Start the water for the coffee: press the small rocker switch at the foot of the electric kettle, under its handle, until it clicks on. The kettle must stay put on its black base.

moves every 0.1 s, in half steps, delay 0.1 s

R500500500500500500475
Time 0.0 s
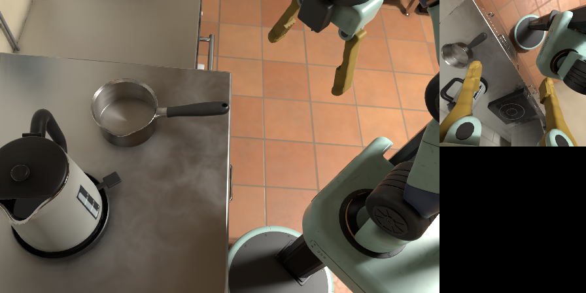C562 R540603339500600501568500427100e569572308

R493506498501502502500
R481516497501506504460
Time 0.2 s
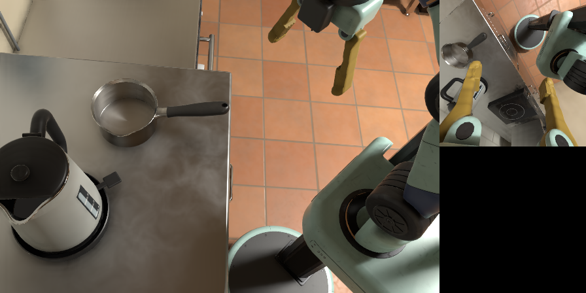C562 R540603339500600501568501427100e569572308

R465528493502508508460
R452538491503512512460
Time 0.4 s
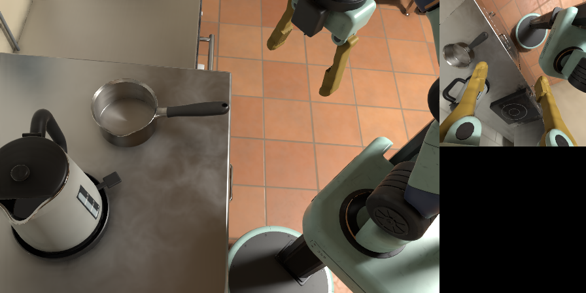C562 R537605338498600501566502425071e570572307

R439550488504512513465
R426562487504510515460
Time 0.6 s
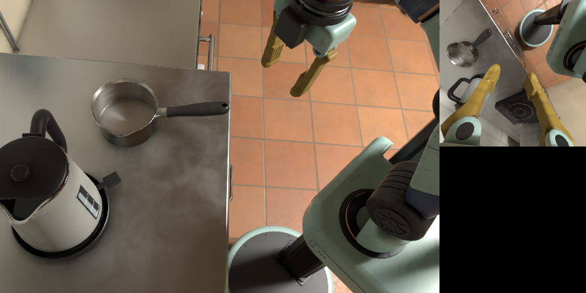C562 R532610337494600503563506422036e570571305

R417570486502510516474
R415572484500512516500
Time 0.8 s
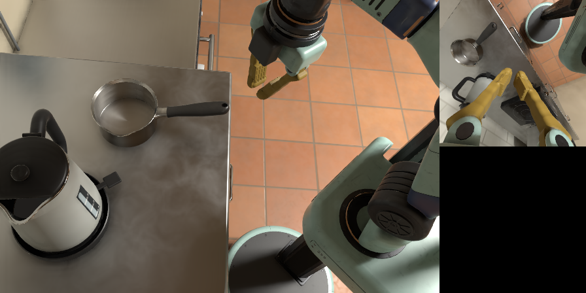C562 R523617336490599504560510420000e570571305

R417572484499514519500
R417572486497516519500
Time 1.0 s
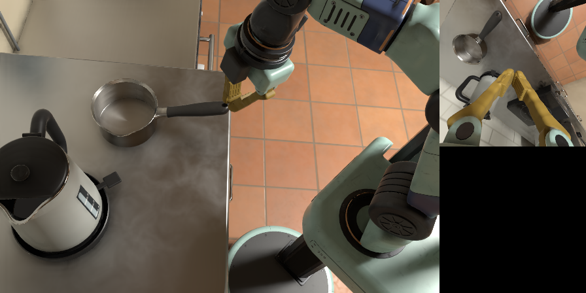C562 R515625334485599505556513418000e568572305

R417572486495516518500
R417572486493518519500
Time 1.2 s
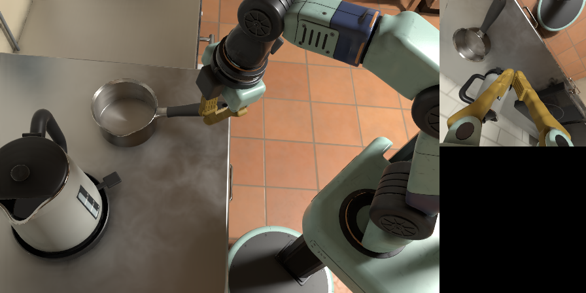C562 R506633332479598505550515415000e564573306

R417574486493520519500
R420576487493522519500
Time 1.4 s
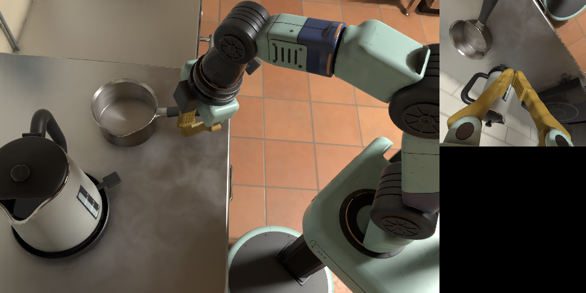C562 R497640331474596503543515411000e560574307

R422576487491522519500
R422576488488524518500
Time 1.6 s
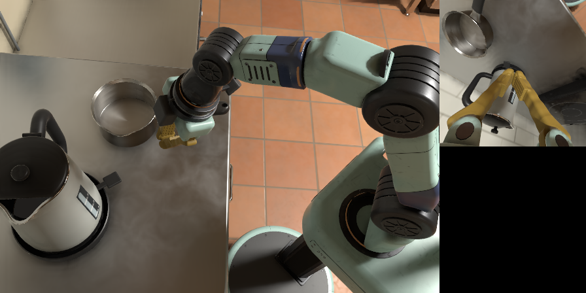C562 R489649329469595503535515408000e554577309

R423578490488524518500
R425582492488526518500
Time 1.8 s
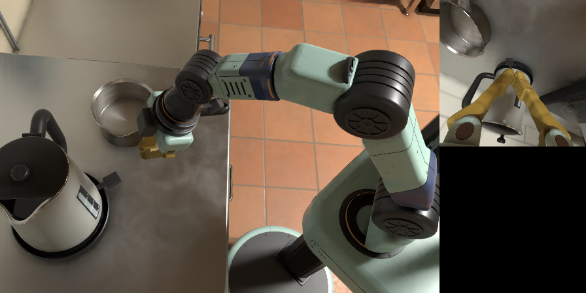C562 R481657328464593502526512404000e548581310

R434576494486526518500
R445566495484528517500
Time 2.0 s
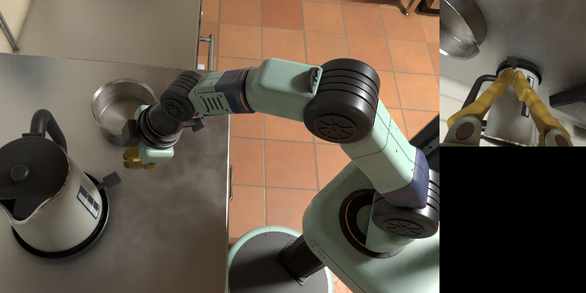C562 R473666327459591501517509402000e542586311

R460552499488526516500
R471540500491520511500
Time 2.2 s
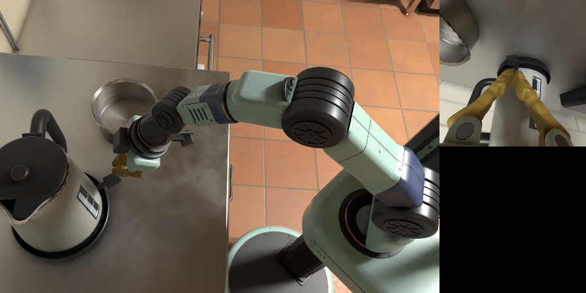C562 R468672326454589500507504400000e537592313

R484524500494510508500
R492510500497504505500
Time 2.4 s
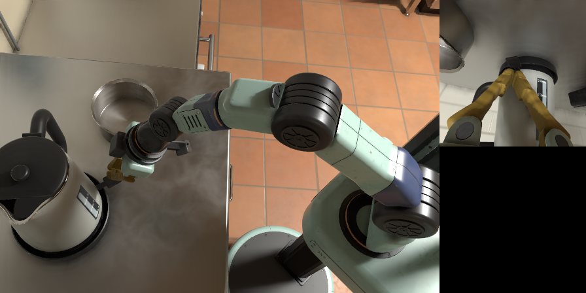C562 R465676326451587500501501400000e535595313

hold
hold
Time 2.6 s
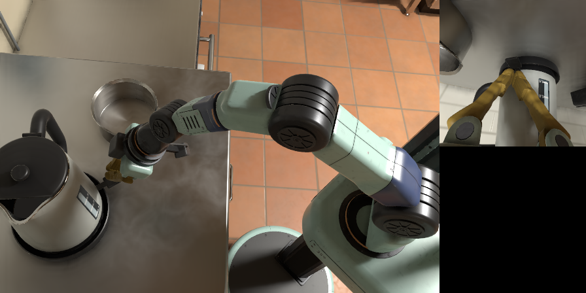C562 R465677326450587500500500400000e534596313

R500500500
R494510500
R488520501
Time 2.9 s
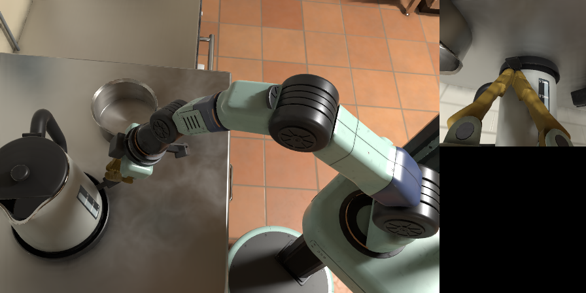C562 R465676326450587500500500400000e534596313

R484526502
R487526504
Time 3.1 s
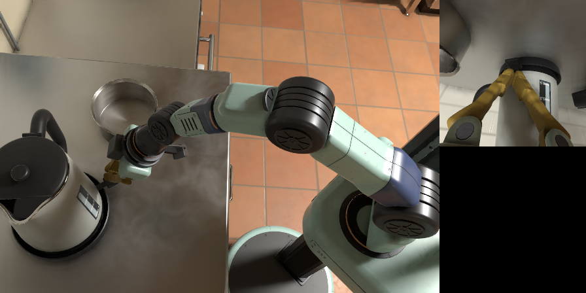C562 R464679326450587500500500400000e533598314

R492522502
R498518501
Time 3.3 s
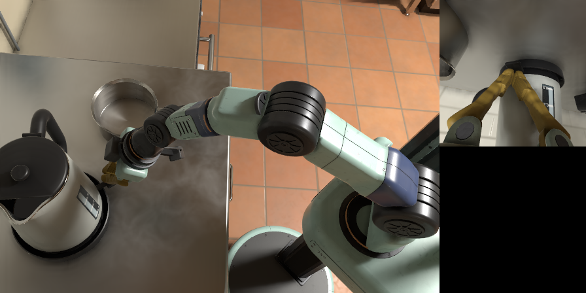C562 R462681327450587500500500400000e531601314

R500516500
R500514500
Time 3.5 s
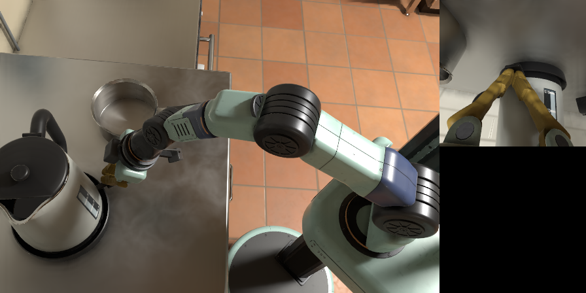C562 R462683327450587500500500400000e531602314

R500508500
hold
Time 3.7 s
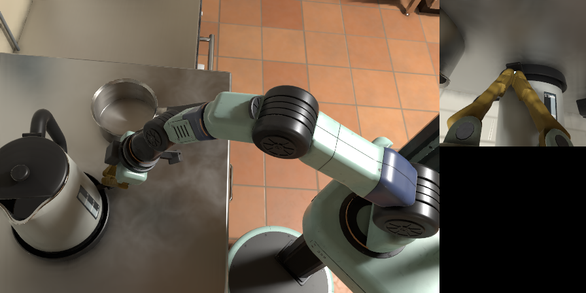C562 R462685327450587500500500400000e530603314

hold
R508482500
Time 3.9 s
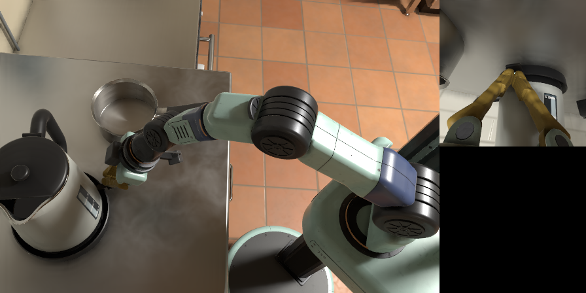C562 R462685327450586500500500400000e530603314

R518458499500500500540
R537436500500502500540
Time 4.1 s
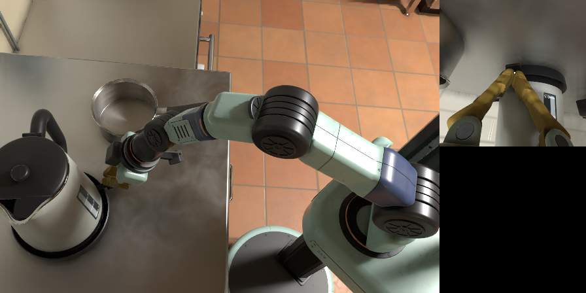C562 R463684327450587500500500400000e531602314

R556424499499504498540
R568422500499506498540
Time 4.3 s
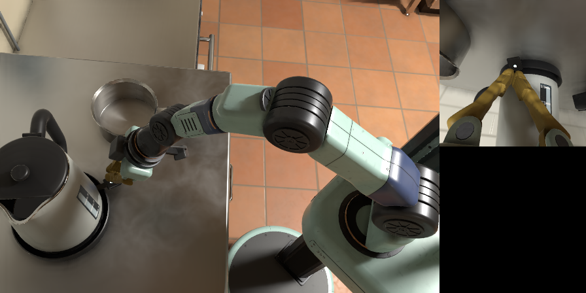C562 R466678327450586501499500400000e534596314

R573428500500506500540
R563444501500504500540
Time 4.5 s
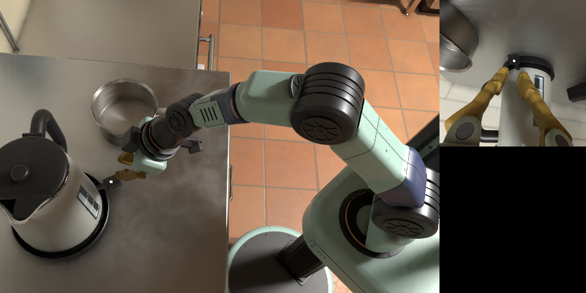C562 R473669327450586502497500400029e541587312

R548464501499502498540
R525484501499502498540
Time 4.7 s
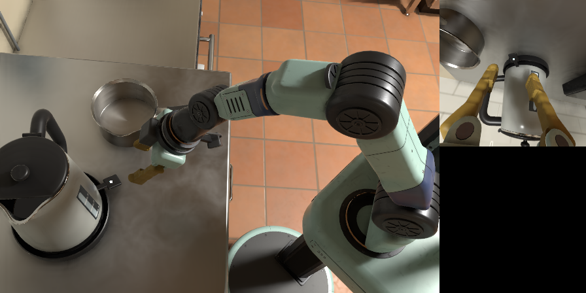C562 R480663327449586503495501400060e548581311

R508496500
R500500500499500498500
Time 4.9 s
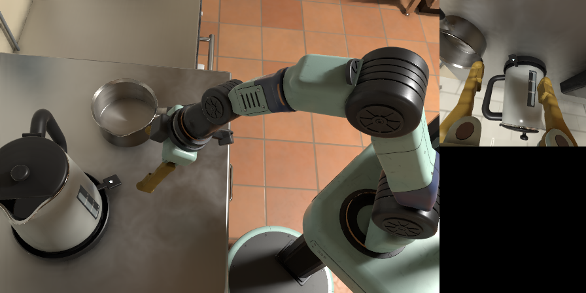C562 R483660327449586503495500400100e550579310

hold
hold
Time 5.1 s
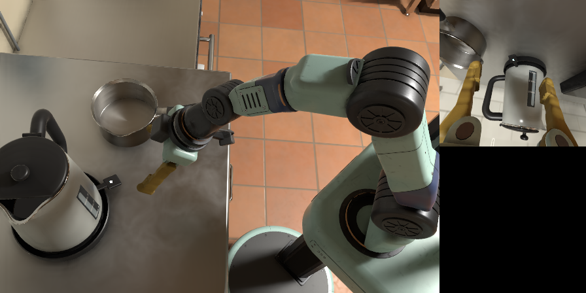C562 R483660327450586503495500400100e551579310

hold
hold
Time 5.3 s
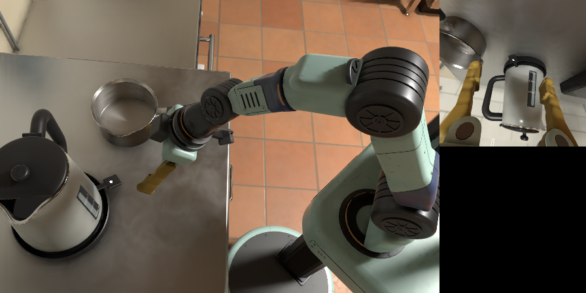C562 R483660327450587503495500400100e550579310

hold
hold
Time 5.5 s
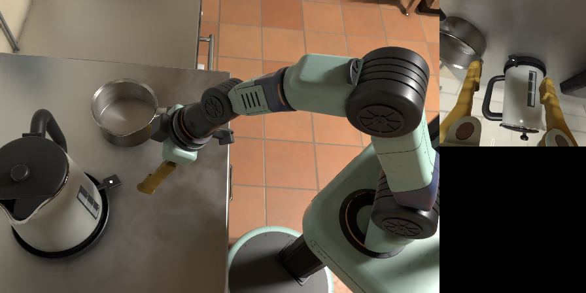C562 R483660327450587503495500400100e550579310

hold
hold
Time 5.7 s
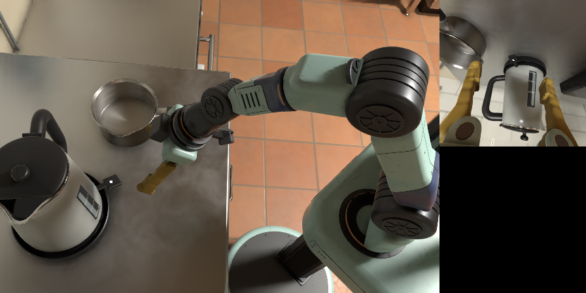C562 R483660327450587503495500400100e550579310

hold
hold
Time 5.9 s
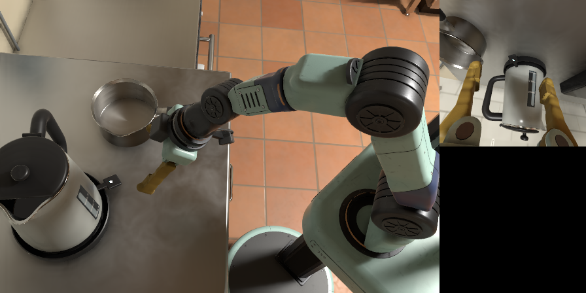C562 R483660327450587503495500400100e550579310

done
